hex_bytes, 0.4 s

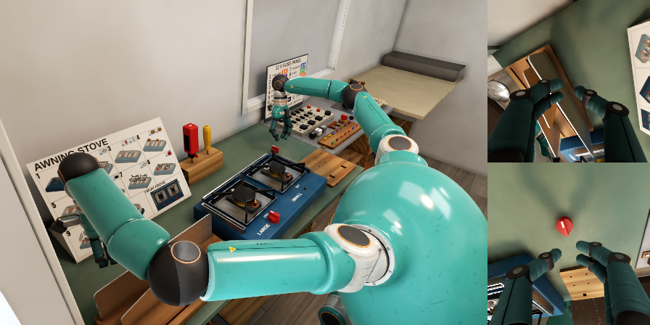R 195 668 1228, 10 99 -14, 81 0 59, 22, tips 0 -20 145, 12 19 146, -12 19 146. L -284 599 498, 6 100 -2, -37 4 93, 16, tips 0 17 145, 12 -16 146, -12 -16 147. Base. Camera 752, 3 55 83, 100 -5 0

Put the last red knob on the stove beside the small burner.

81A814813800800800D44800800800800800800800800800800800800800800800DF2800800800800800800800800800800800800
